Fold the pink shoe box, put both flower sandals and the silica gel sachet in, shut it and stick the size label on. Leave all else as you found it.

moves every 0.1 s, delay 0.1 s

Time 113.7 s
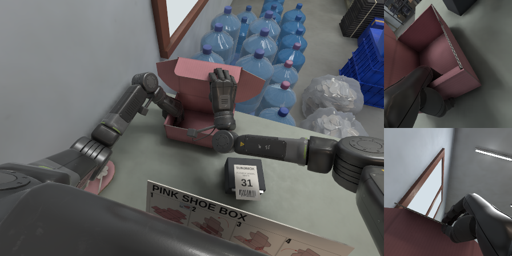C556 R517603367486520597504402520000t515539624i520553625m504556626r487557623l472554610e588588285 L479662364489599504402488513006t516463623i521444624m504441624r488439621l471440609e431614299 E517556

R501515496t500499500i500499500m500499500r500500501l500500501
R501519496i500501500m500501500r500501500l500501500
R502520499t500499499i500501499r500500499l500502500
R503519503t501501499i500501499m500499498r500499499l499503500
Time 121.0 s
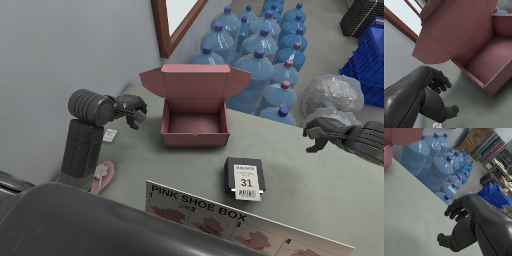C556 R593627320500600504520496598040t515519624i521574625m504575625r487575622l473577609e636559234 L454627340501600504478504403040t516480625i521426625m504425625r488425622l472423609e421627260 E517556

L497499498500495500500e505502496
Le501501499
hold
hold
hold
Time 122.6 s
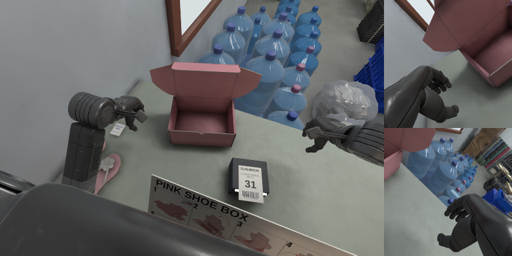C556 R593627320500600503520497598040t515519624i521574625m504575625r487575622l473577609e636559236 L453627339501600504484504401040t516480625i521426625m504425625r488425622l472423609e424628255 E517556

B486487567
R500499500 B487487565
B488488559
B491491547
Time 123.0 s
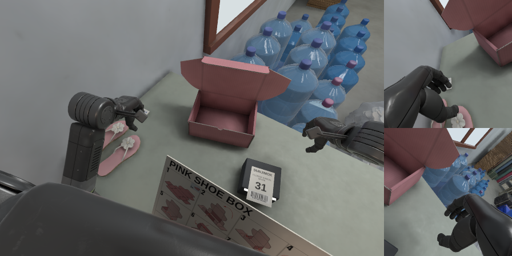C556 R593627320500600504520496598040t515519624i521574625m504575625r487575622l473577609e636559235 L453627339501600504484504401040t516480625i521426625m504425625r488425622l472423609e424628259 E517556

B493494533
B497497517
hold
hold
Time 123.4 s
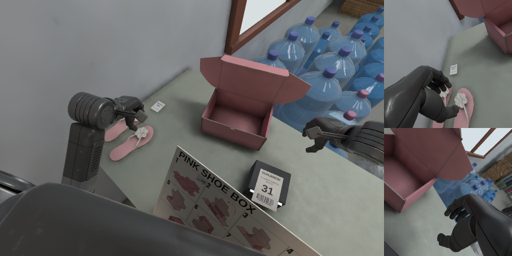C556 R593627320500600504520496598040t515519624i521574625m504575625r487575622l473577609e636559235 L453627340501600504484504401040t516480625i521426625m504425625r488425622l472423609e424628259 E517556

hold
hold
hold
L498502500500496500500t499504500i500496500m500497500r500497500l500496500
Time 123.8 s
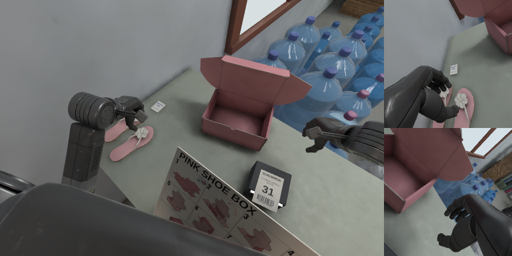C556 R593627320500600504520496598040t515519624i521574625m504575625r487575622l473577609e636559234 L453627339501600504484504401040t516480625i521426625m504425625r488425622l472423609e424628258 E517556

L497505501500492500500t499510500i500491500m500491500r500491500l501494500
L496509501499489500500t500515500i500486500m500486500r500487500l500487500
L495510502499487500500t500516500i500485500m500485500r500485500l500486498
L494511502499485500500
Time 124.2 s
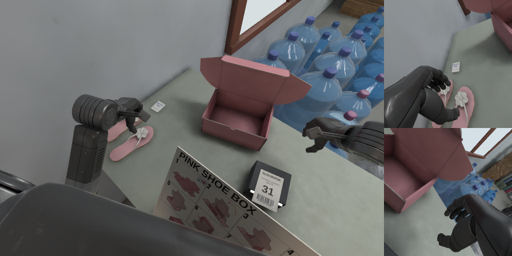C556 R593627320500600504520496598040t515519624i521574625m504575625r487575622l473577609e636559234 L452629340500600503494503400057t515489625i521417625m504417625r488417622l473416609e426629257 E517556

L494511501500485500500l500496498
L494511501500485500500e505501495
L494512502499483500500e499500498
L493513502499482500500e498500499
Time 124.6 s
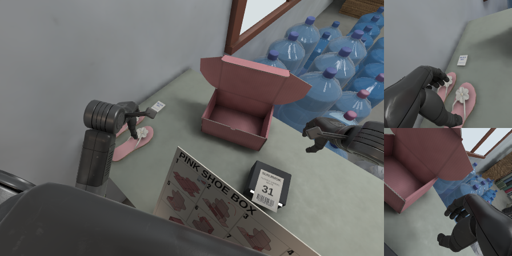C556 R593627320500600504520496598040t515519624i521574625m504575625r487575622l473577609e636559234 L450634340500600503516503401078t515500625i521407625m504407625r488407622l473409608e430630254 E517556

L492514501499482500500e496499500
L491514500499482500500e500500498
L491513499500483500500e506501497
L491513498500484500500e503501497
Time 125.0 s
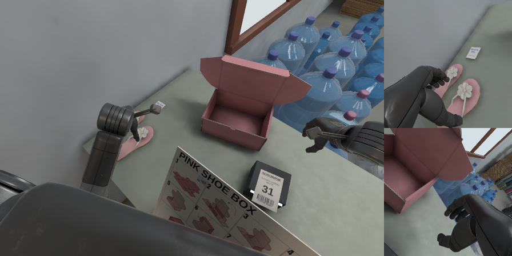C556 R593627320500600504520496598040t515519624i521574625m504575625r487575622l473577609e636559234 L447640340500600501541501409078t515500625i521407625m504407625r488407622l473409608e430630254 E517556

L491512497499486500500e496500499
L490510497500488500500e496499498
L490510495500489500500
L488512493500488500500
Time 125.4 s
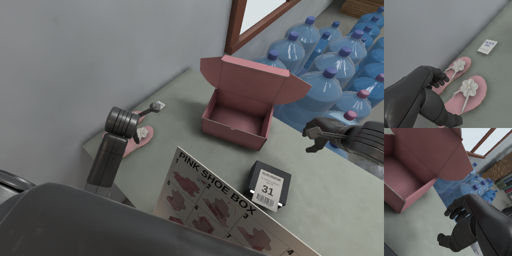C556 R593627320500600504520496598040t515519624i521574625m504575625r487575622l473577609e636559234 L442646339500600501561501420078t515500625i521407625m504407625r488407622l473409608e430630252 E517556

L486513491500488500500e497499490
L487511491500489500500e488497493
L489510492499491500500e491497495
L493506496500495500500
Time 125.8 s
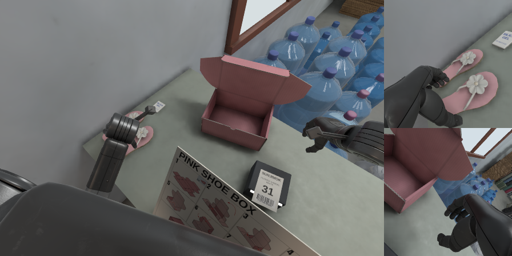C556 R593627320500600504520496598040t515519624i521574625m504575625r487575622l473577609e636559234 L437651335500600501573501432078t515500625i521407625m504407625r488407622l473409608e428629248 E517556

L497502499500498500500
hold
hold
hold
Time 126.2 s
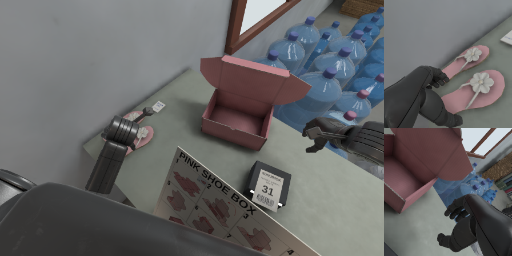C556 R593627320500600504520496598040t515519624i521574625m504575625r487575622l473577609e636559234 L436652335500600501575501434078t515500625i521407625m504407625r488407622l473409608e428629248 E517556

L500499501e480495507
Le461488514
Le455483518
Le457480520
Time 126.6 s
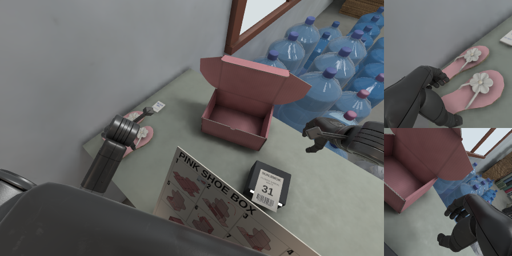C556 R593627320500600504520496598040t515519624i521574625m504575625r487575622l473577609e636559234 L436652335499600501575501434078t515500625i521407625m504407625r488407622l473409608e416625253 E517556

Le460478522
Le462475524
Le466474525
Le470473525
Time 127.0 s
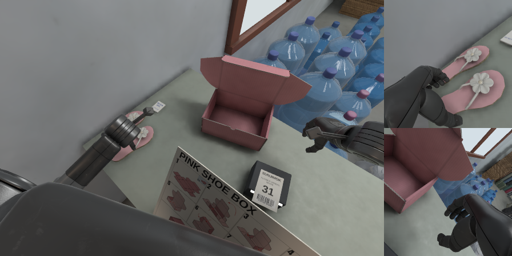C556 R593627320500600504520496598040t515519624i521574625m504575625r487575622l473577609e636559234 L436652335499600501575501434078t515500625i521407625m504407625r488407622l473409608e403618260 E517556

Le474472526
Le477470526
Le480470526
Le483471526
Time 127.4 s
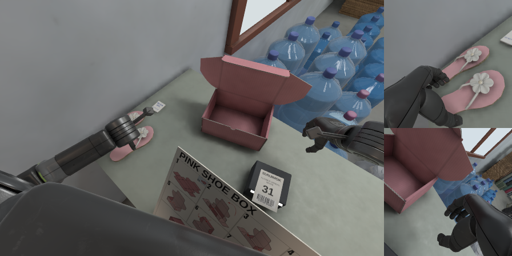C556 R593627320500600504520496598040t515519624i521574625m504575625r487575622l473577609e636559234 L436652335499600501575501434078t515500625i521407625m504407625r488407622l473409608e390603273 E517556

Le487472525
Le490473523
L500499500e494481515
hold
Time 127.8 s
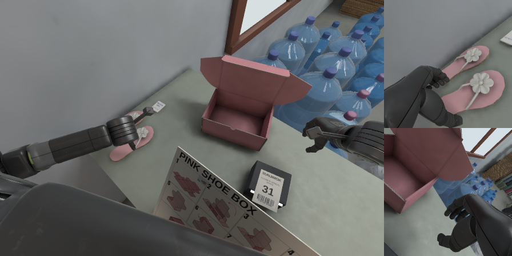C556 R593627320500600504520496598040t515519624i521574625m504575625r487575622l473577609e636559234 L436652335499600501575501434078t515500625i521407625m504407625r488407622l473409608e386594281 E517556

hold
hold
L500508500
L500517500
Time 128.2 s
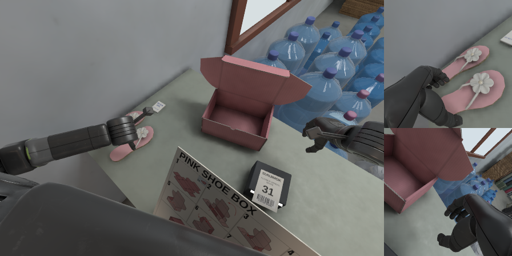C556 R593627320500600504520496598040t515519624i521574625m504575625r487575622l473577609e636559234 L436652335500600501575501434078t515500625i521407625m504407625r488407622l473409608e386592282 E517556

L500523500500499500500
L500523500
L500519500
L500513500
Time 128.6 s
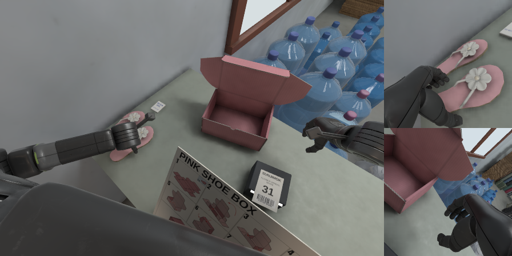C556 R593627320500600504520496598040t515519624i521574625m504575625r487575622l473577609e636559234 L436661335500600501576501435078t515500625i521407625m504407625r488407622l473409608e388596281 E517556

L500507500
hold
Lm501499500
hold
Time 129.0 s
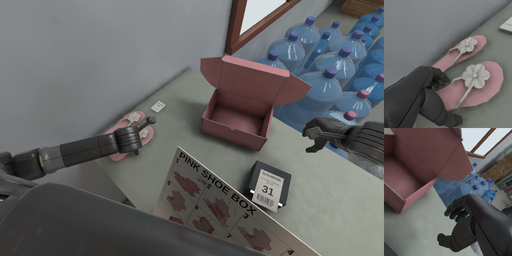C556 R593627320500600504520496598040t515519624i521574625m504575625r487575622l473577609e636559234 L436664335500600501576501435078t515500625i521407625m504407625r488407622l473409608e389598280 E517556

Lt500499499i500503500m501503500r500502500l499503501
Lt500497499i500505500m500505500r500504500l499505501
Lt500496500i500505500l499504500
Lt500493500i500505500m500505500r500504500
Lt500493500i500505500m500505500r500504500
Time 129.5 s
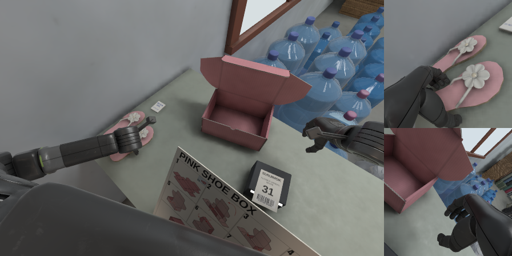C556 R593627320500600504520496598040t515519624i521574625m504575625r487575622l473577609e636559234 L436664335499600501576501435072t515498624i521412625m504410625r488410622l473417611e389598280 E517556

Li500505500m500505500r500504500l499497498
Lt500493500i500505500m500505500r500504500l499492498
Lt500493500i500505500m500505500r500504500
Li500505500m500505500r500505500
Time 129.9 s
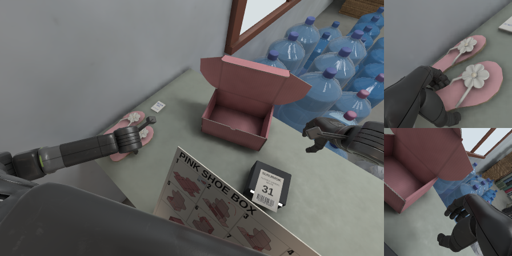C556 R593627320500600504520496598040t515519624i521574625m504575625r487575622l473577609e636559234 L436664335500600501576501435061t515492624i521419625m504415625r488415622l473412609e389598280 E517556

Lt500493500i500505500m500505500r500505500
Li500505500m500505500r500505500
Lt501494500i500505500m500504500r500501500
Lt501499500i501500500m500504500
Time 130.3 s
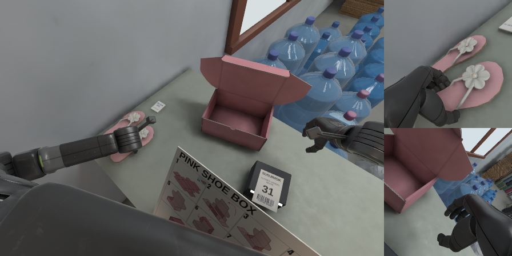C556 R593627320500600504520496598040t515519624i521574625m504575625r487575622l473577609e636559234 L436664335500600501576501435054t514490624i521421625m504421625r488419622l472409609e389598280 E517556

Lm500501500
Lt501487500i500506500m500502500r500502499l500501500
Lt501475497i499512498m500505499r500503499
L500499499t502466493i499518497m500508498r500504499l500502501
L499490500r500504500l500503501
L500478501500501500500t502467493i500518497m500510498r500505500
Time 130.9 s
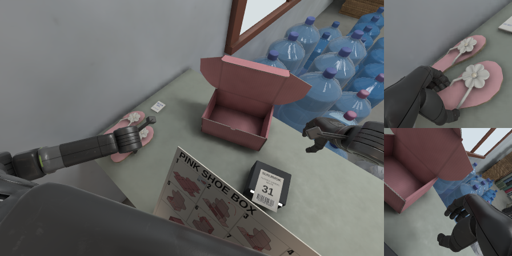C556 R593627320500600504520496598040t515519624i521574625m504575625r487575622l473577609e636559234 L436664335500600501576500435050t515487624i520423625m504422625r488419621l472410609e388598280 E517556

L505469504500504500500t502468493i500519496l500501500
L510466507500508500500e497488511
L515467511500513500500e499488514
L518470513500516500500e500490513
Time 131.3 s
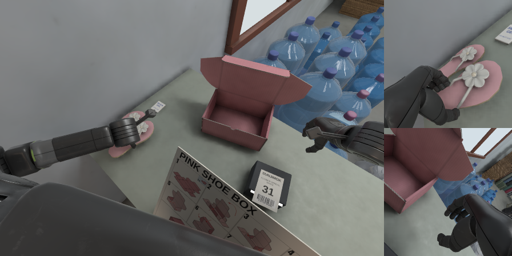C556 R593627320500600504520496598040t515519624i521574625m504575625r487575622l473577609e636559234 L438653336500600501572501430049t515487624i520423625m504422625r488420622l472413610e387594283 E517556

L518475513500515500500e502494511
L513481510500511500500
L507489505500506500500
hold
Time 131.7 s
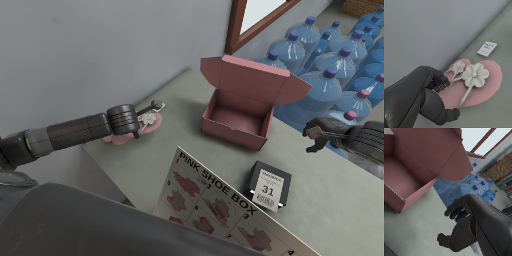C556 R593627320500600504520496598040t515519624i521574625m504575625r487575622l473577609e636559234 L445643341500600500556500417049t516487624i520423625m504422625r488420622l472413609e387591287 E517556

Lt500468492l500501500
hold
L502499501500501500500
L511496504501505500500
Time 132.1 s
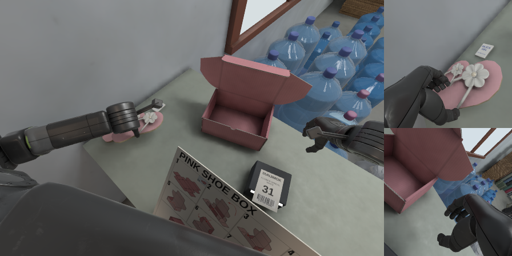C556 R593627320500600504520496598040t515519624i521574625m504575625r487575622l473577609e636559234 L445642341499600500555501416049t515487624i520423625m504422625r488420622l472414609e387590287 E517556

L522493507502509500500
L534489511502514500500
L541487514502517500500
L544486516502519500500
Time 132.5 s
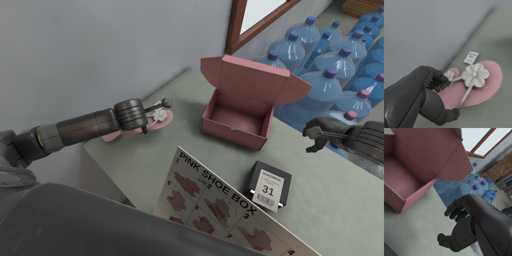C556 R593627320500600504520496598040t515519624i521574625m504575625r487575622l473577609e636559234 L456639345499600503541503409049t515487624i520423625m504422625r488420622l472414609e392593291 E517556

L545486516503519501500
L544486515503518501500e525504521
L545486514503518500500e525502521
L546488513503517499500
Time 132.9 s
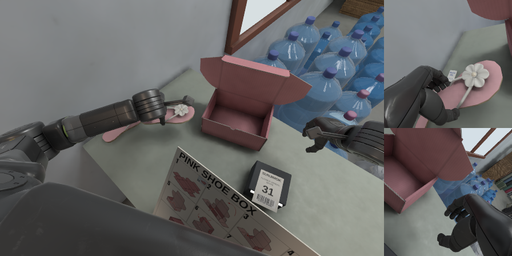C556 R593627320500600504520496598040t515519624i521574625m504575625r487575622l473577609e636559234 L475633352499600506515506401049t515487624i520423625m504422625r488420622l472414609e402598299 E517556

L547491511503516499500
L548492509503514500500
L549495507503511500500t499468492l500501500
L551497505504509499500e538505514
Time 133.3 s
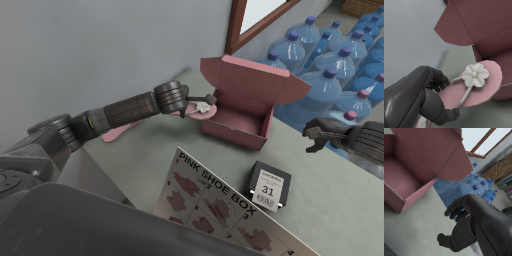C556 R593627320500600504520496598040t515519624i521574625m504575625r487575622l473577609e636559234 L495630357501599510493510401049t515487624i520423625m504422625r488420622l472414609e415600307 E517556

L552499503504508498500e539504513
L553499503504508498500e541503511
L552499503504508499500
L554498503504509499500
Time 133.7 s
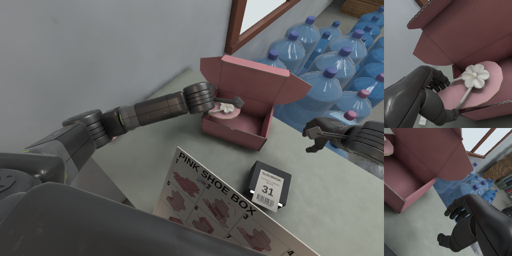C556 R593627320500600504520497598040t515519624i521574625m504575625r487575622l473577609e636559234 L517630359503599515481515403049t514487624i520423625m504422625r488420622l473415609e432601313 E517556

L552501502504508499500
L543507504503506499500
L534515507503505498500
L520526511e515503497
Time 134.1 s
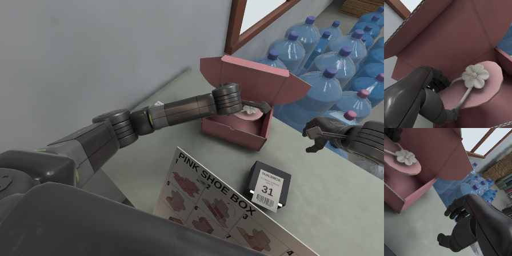C556 R593627320500600504520496598040t515519624i521574625m504575625r487575622l473577609e635559234 L540633362506598520471520407049t513487624i520423625m504422625r488420622l473415609e451602314 E517556

L509536512502501499500e509505495
L504540514502500499500
L503540513503500498500
L502536511
